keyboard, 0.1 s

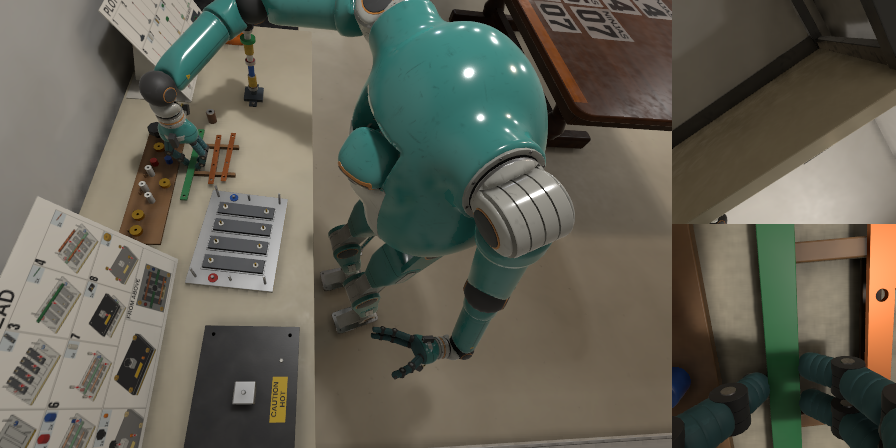R -305 760 603, 5 100 0, 100 -5 1, 15, tips 0 -17 146, 12 16 147, -12 16 147. L 246 934 147, -98 -14 -11, 17 -58 -79, 126, tips 0 75 145, 12 -74 147, -12 -74 147. Base. Camera 1544, 10 86 49, 99 -12 0

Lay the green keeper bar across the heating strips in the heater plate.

R> r1 x15 thumb 0 2 -1 index 0 -1 -1 middle 0 -1 -1
